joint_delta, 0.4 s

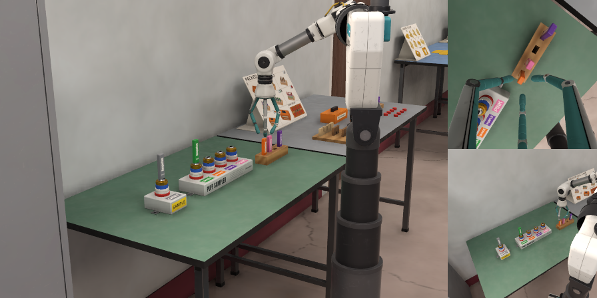R joints 64 94 -93 90 -88 61 20, 337 -585 132, 0 0 -100, -91 42 0, 47, tips 0 -30 199, 26 15 200, -26 15 199. Torso joints 474. Base. Camera 181 1844 795, 13 -95 -29, -99 -13 -2

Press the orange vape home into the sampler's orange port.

R461458471459503432481482t500509500i491495500m507496500 B500500500
